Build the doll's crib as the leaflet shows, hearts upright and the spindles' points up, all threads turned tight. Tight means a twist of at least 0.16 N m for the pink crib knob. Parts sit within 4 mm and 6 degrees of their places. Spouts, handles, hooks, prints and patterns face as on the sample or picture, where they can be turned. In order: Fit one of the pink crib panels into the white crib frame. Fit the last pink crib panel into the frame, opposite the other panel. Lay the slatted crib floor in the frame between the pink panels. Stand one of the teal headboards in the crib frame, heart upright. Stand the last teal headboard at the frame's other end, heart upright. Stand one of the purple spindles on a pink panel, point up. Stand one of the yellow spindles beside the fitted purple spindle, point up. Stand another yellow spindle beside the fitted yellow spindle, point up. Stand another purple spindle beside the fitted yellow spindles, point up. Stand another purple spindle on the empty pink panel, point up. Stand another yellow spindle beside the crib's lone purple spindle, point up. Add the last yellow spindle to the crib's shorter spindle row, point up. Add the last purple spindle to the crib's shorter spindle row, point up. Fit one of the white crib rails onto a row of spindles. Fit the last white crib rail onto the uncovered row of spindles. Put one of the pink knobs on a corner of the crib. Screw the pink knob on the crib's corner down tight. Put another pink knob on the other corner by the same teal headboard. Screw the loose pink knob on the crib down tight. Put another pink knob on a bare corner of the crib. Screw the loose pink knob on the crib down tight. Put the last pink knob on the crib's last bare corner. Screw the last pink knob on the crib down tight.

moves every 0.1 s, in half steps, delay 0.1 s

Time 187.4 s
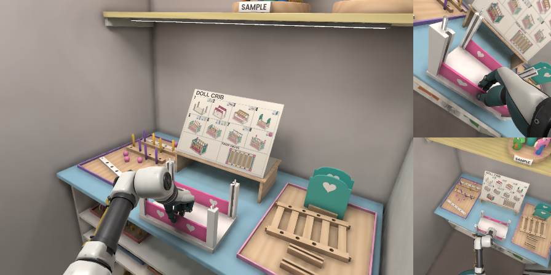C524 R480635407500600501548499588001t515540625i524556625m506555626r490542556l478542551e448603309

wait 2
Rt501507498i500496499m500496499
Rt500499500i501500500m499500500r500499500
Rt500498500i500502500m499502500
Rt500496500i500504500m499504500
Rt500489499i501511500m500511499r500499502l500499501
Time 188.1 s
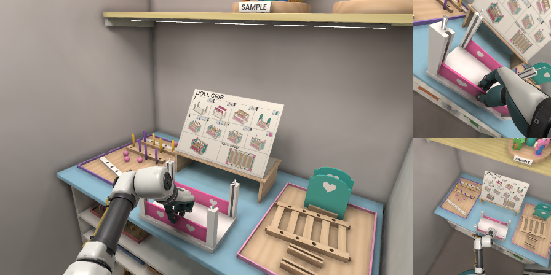C524 R480635407500600501548499588006t515537625i524558625m506557626r490542556l478542551e448603309

Rt500478499i500521500m500521499r500498503l501498505
Rt500469499i500529500m500525500r500499506l500499504
Rt500469500i499530500m500527500l501498504
Ri500519500m501520500r500500503l500499505
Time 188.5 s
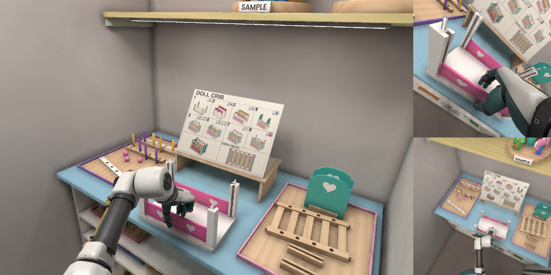C524 R480635407500600501548499588062t515508625i524587626m506584626r490540561l478540555e448603309

Rr500500502
Rr500500502
Rr500500502
Rr500500502l501500501
Rr500500502
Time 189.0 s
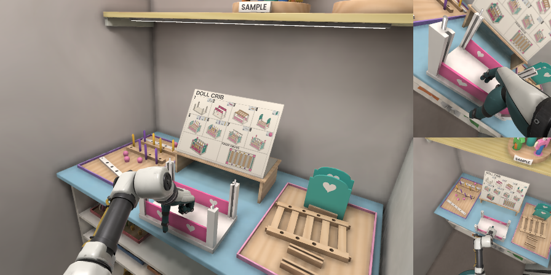C524 R480635407500600501548499588083t515497625i524596626m507595626r490540566l479539560e448603309

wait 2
R497490500
R497466500
R502436499500498500500
R507412495501492502500
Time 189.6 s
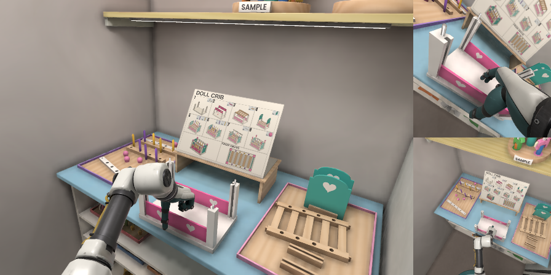C524 R480629406500600501548499588083t515497625i524596626m507595626r490540566l479539560e448603310

R516398491501482502500
R525398487501472502500
R531406485502464503500
R532424482502460503500
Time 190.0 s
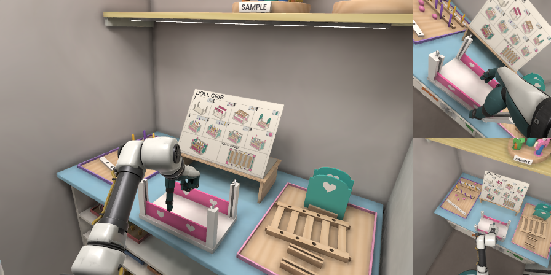C524 R485610405498600503532498595083t515497625i524596626m507595626r490540566l479539560e457600314

R532440482501460504500
R532452482501460504500
R531462485501460504500
R530472486501460502500
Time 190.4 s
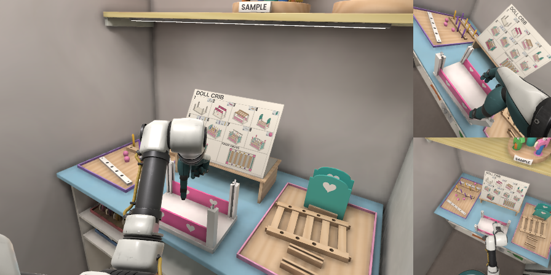C524 R491600401495600502506498600083t515497625i524596626m507595626r490540566l479539560e475596313

R525480487501466502500
R517488490500474503500
R510494493500482503500
hold
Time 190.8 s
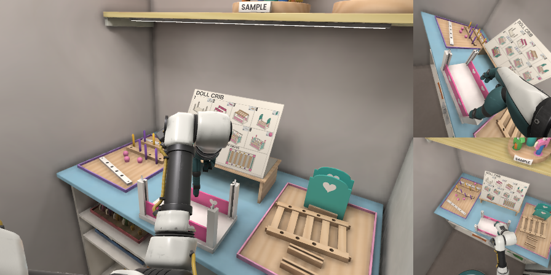C524 R495596399494600501486498599083t515497625i524596626m507595626r490540566l479539560e486592311

R499500498
hold
hold
B502498499
B508493497
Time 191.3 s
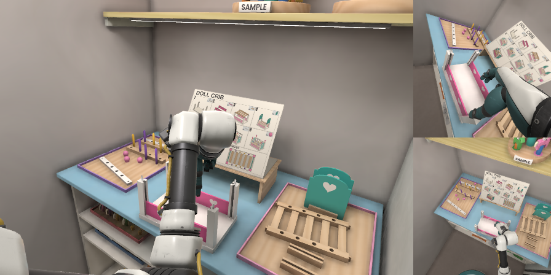C524 R496596399494600501485498599083t515497625i524596626m507595626r490540566l479539560e487592311

B516484495
R502504503 B524475492
B531468490
B537462488
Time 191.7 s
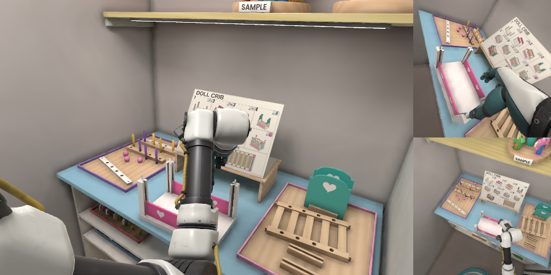C524 R509596405494600502488498599083t515497625i524596626m507595626r490540566l479539560e498592317

B542458486
B545454485
B546453485
B546452485
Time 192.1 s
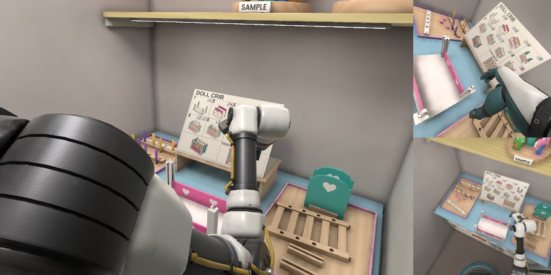C524 R536596417494600502492498600083t515497625i524596626m507595626r490540566l479539560e521592329

B544455485
B541458486
B536463488
B530469490
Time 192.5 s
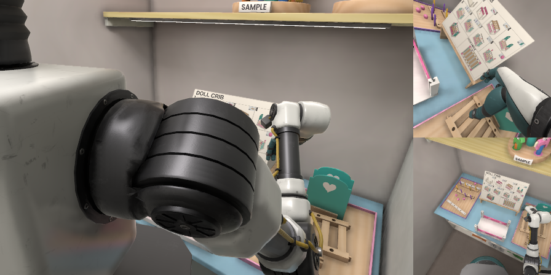C524 R562597427493600502496498600083t515497625i524596626m507595626r490540566l479539560e543592339

B523477492
B515485495
B507493498
hold
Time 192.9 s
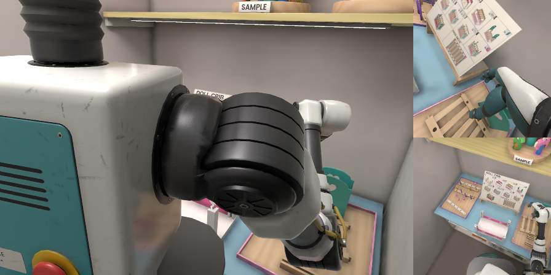C524 R572596430493600502497498600083t515497625i524596626m507595626r490540566l479539560e552592343

hold
hold
hold
hold
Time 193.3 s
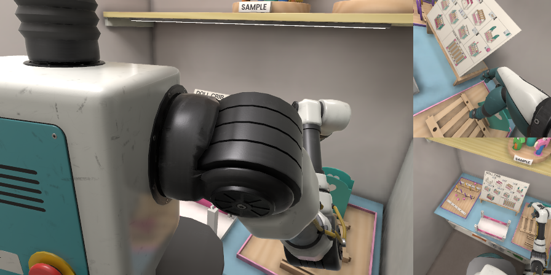C524 R572596430494600502497498600083t515497625i524596626m507595626r490540566l479539560e552592343

hold
hold
R503498494500490500500
R510498491500480500500
R518498487500468500500
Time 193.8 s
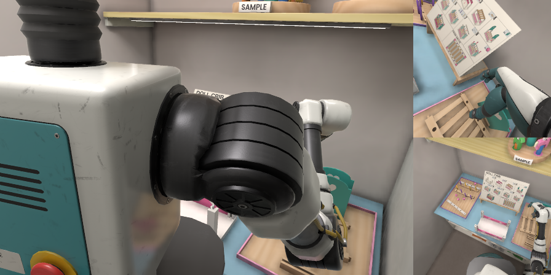C524 R572596429494600502493498600083t515497625i524596626m507595626r490540566l479539560e555591342

R521502484500462500500
R524508481500458500500
R522514480500458500500
R522520480500458500500
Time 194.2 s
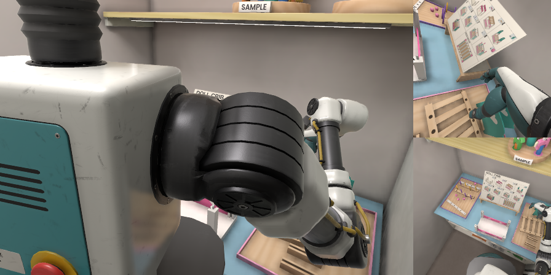C524 R577597426493600500468498595083t515497625i524596626m507595626r490540566l479539560e563586339

R521524478500458500500
R521532476501458499500
R524542473501458499500
R524552470502458496500
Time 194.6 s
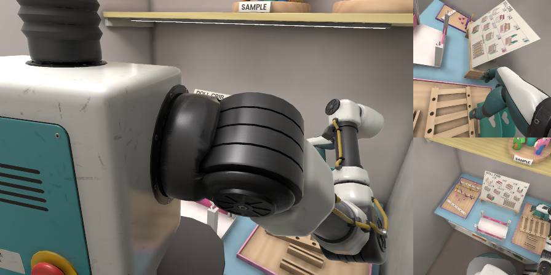C524 R582602422494600498443498582083t515497625i524596626m507595626r490540566l479539560e567582339

R524560467502458496500
R523570463502460496500
R525580459502460496500
R523586457503462494500
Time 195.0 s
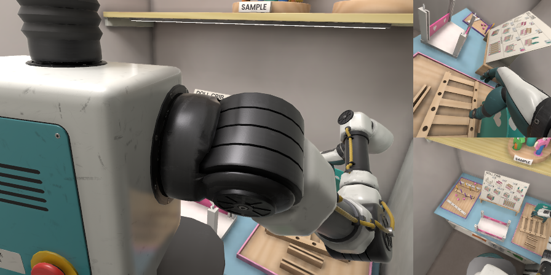C524 R587614415497600498422499563083t515497625i524596626m507595626r490540566l479539560e568582338

R520584463504468496500
R514572471503478497500
R508554482501486499500
R503530492500494497500
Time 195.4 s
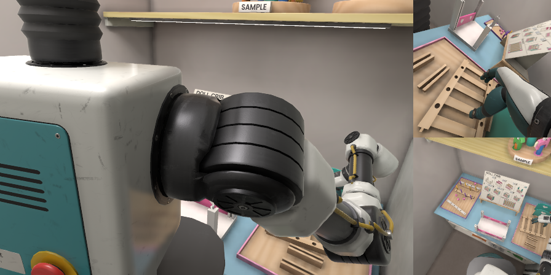C524 R591629409499600500412499547083t515497625i524596626m507595626r490540566l479539560e566583338

hold
R499502499
hold
hold
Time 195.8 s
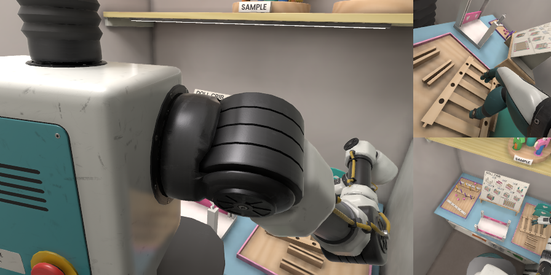C524 R591632408500600500411500545083t515497625i524596626m507595626r490540566l479539560e566583338

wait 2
R500518500
R500538500
R499550501
R500550500
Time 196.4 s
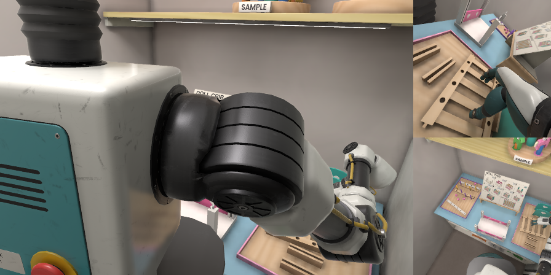C524 R592638408500600500411500545083t515497625i524596626m507595626r490540566l479539560e565584340

R500544500
R497534500
R497520500
hold
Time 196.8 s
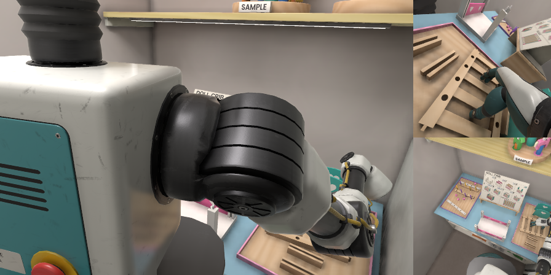C524 R592645408500600500411500546083t515497625i524596626m507595626r490540566l479539560e563584343

hold
hold
Rt500504500i500496500m500495500
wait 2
Rt500503500i500497500m500495500
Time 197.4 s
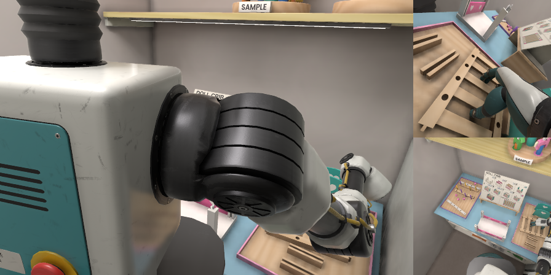C524 R592645408500600500411500545076t515501625i524592626m507591626r490540566l479539560e563584343

Rt500503500i500497500m500495500
Rt500503500i500497500m500495500
Rt500503500i500496500m500500499
Rt500498500m500501500
Ri500496500
Rt500509500i499497500m500494500r500500499l500500499
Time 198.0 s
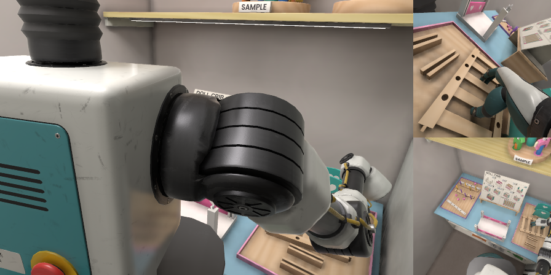C524 R592645408500600500411500545071t515503625i524588626m507589625r490540566l479539560e563584343

Rt501522499i499491500m499488499r500500497l500500497
Rt501531497i499487499m499485497l501500497
Ri499486499r500500497
Rt501530496i499484499m500484497r500500497l501501497
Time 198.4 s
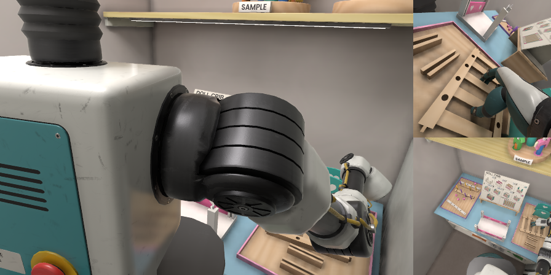C524 R592645408500600500411500545066t515505625i524586625m506587625r490540563l479539557e563584343

hold
Ri499485499r500500497
Rr500501497l500500498
hold
Rr500501497l500500498
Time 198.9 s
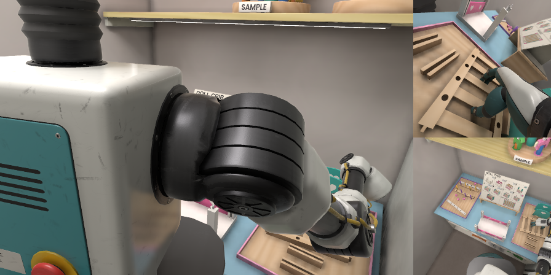C524 R592645408500600500411500546066t515505624i524586625m506586625r490541559l479540554e563584343

hold
R499490499
R499474499r499501499l500501499
R500456500
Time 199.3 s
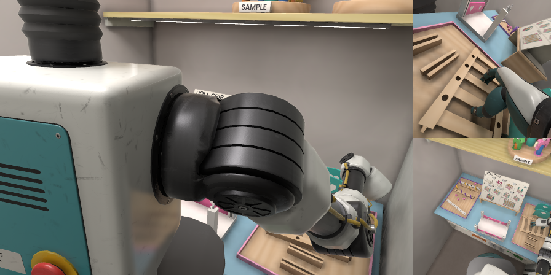C524 R592643408500600500411500545066t515505624i524586625m506586625r490541557l479540552e563584342

R499446499
R497454500r500502499l500501499
R497474500
hold
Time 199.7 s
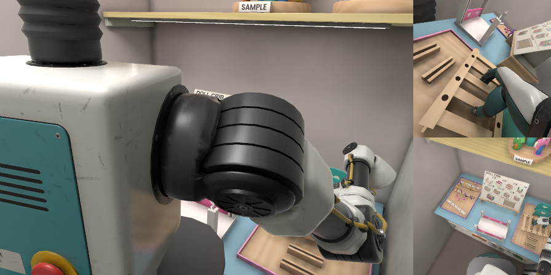C524 R592635408500600500411500545066t515505624i524586625m506586625r490543556l478541551e565583339

hold
hold
R497470500
R496438501501498501500
R490404504
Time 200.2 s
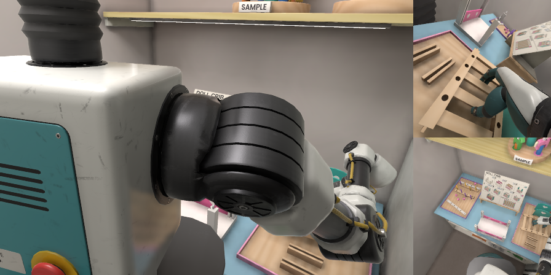C524 R592631409500600500411500545066t515505624i524586625m506586625r490543556l478542551e567583338

R480392505503494503500
R464386511504492504500
R447392519505492506500
R425410525507500507500
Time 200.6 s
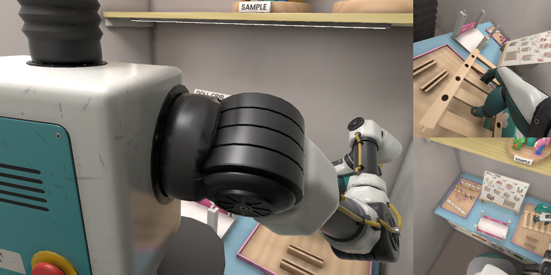C524 R587611410498600502409498542066t515505624i524586625m506586625r490543556l478542551e570579338

R412430526505508509500
R418456520504514507500
R436472513504516504500
R464488505503512503500
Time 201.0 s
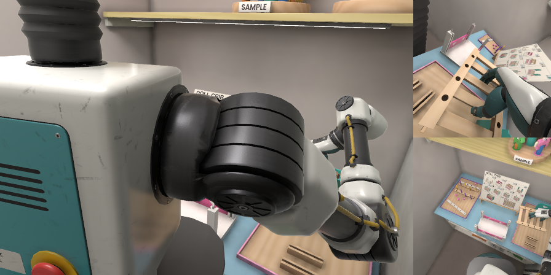C524 R572598415495600505412493546066t515505624i524586625m506586625r490543556l478542551e568582337

R484496501
hold
hold
hold
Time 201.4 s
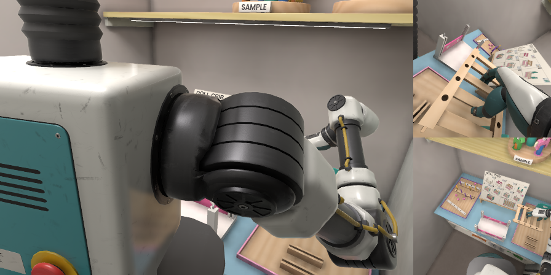C524 R569597415494600506414491550066t515505624i524586625m506586625r490543556l478542551e568583336

B498501504
B494504516
B488508533
B481512549
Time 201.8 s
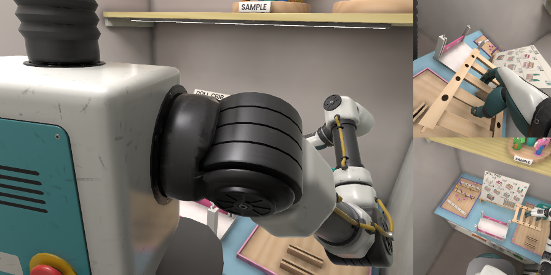C524 R563598418493600506411491546066t515505624i524586625m506586625r490543556l478542551e565583338

B476515560
B473517567
B473517569
B475515566
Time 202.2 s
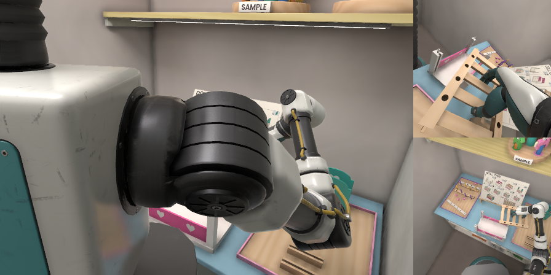C524 R532597425493600505404492528066t515505624i524586625m506586625r490543556l478542551e549583347

B478513557
Rt503530497 B483511544
B489507528
B496503512
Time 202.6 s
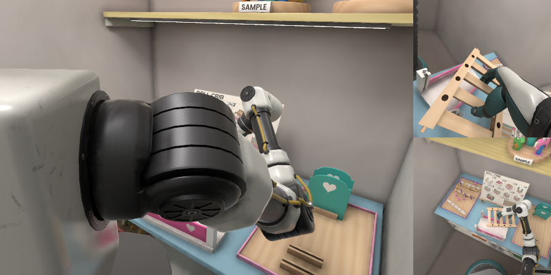C524 R510597427492600504401492515066t516505625i524586625m506586625r490543556l478542551e538583352

hold
R501502502
hold
hold
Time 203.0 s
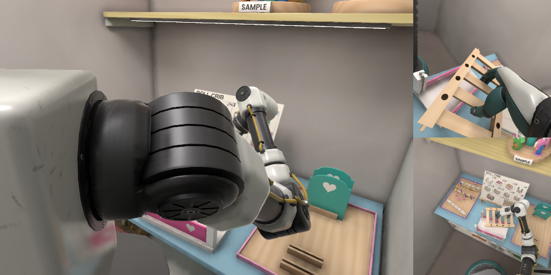C524 R510598427492600504401491515066t516505625i524586625m506586625r490543556l478542551e538583353

hold
Rt501530496
hold
hold
R480496493500510500500
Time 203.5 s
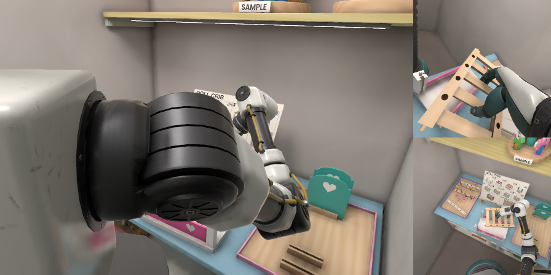C524 R510598427492600504401491515066t516505624i524586625m506586625r490543556l478542551e538583353

R463492488500520500500
R448492481500532500500
R442496477499538498500
R444508472496538495500
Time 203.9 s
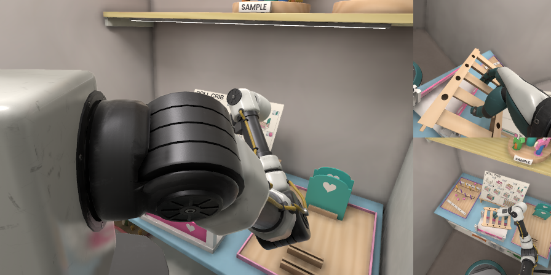C524 R502597424493600505406492533066t516505624i524586625m506586625r490543556l478542551e536588348

R453514473493532494500t500530497
R467520476493524494500
R478520483494516496500
R487524488497508497500
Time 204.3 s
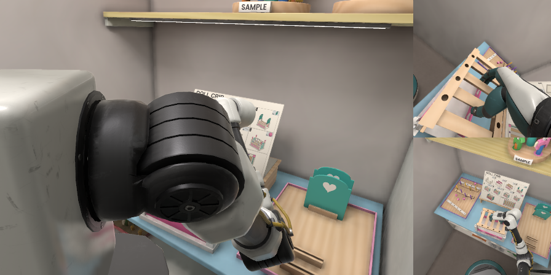C524 R495600420498600501413498549066t515505624i524586625m506586625r490543556l478542551e528595344

R493524492497504497500
R495516493
hold
hold
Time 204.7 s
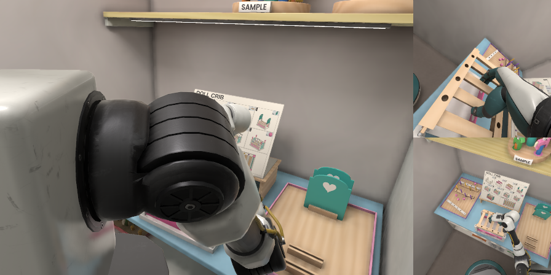C524 R494603419499600500414500551066t515505625i524586625m506586625r490543556l478542551e526597342

R497500499
hold
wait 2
R498510501503500501500
R498522501503502503500
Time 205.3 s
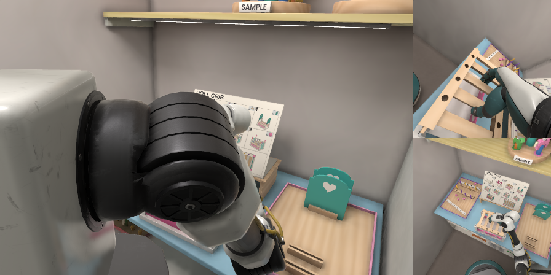C524 R494604419499600500414499551066t515505625i524586625m506586625r490543556l478542551e526597342

R498526501
R497520499
R496512500
R497508497
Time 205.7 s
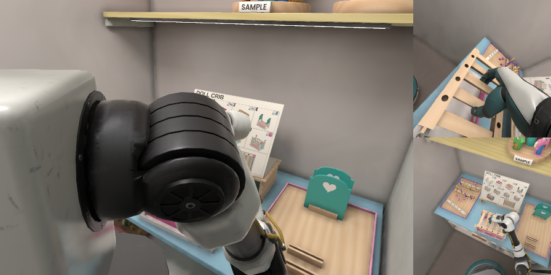C524 R494608419498600501414498552066t515505625i524586625m506586625r490543556l478542551e525599340

R497504499503500501500
R500504500
R500504500
R499504498
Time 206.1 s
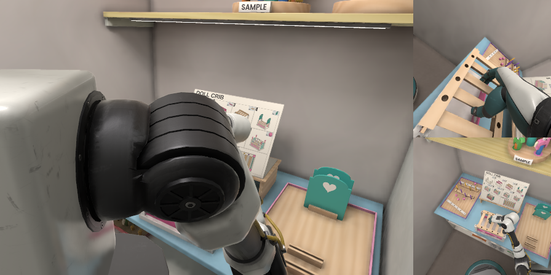C524 R494609419498600502414497552066t515505625i524586625m506586625r490543556l478542551e526599339

R499504496
R501502497
R502502499t503530496
R500502500
